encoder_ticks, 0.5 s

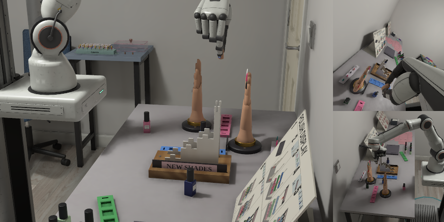R joints -25 25 85 -67 110 93, 600 116 316, 3 0 -100, -12 -99 0, 3, tips 21 49 176, 22 82 178, 10 64 89, -15 61 79, -31 60 72. Torso joints 586. Base. Camera 694 -1384 627, -17 93 -33, 98 18 -1
1759,2330,3018,1286,3301,3107,3,21,49,176,22,82,178,10,64,89,-15,61,79,-31,60,72,586,0,0,2048

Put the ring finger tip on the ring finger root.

1739,2419,2914,1349,3566,3312,0,23,58,174,23,73,175,9,64,89,-15,62,79,-31,60,72,586,0,0,2048
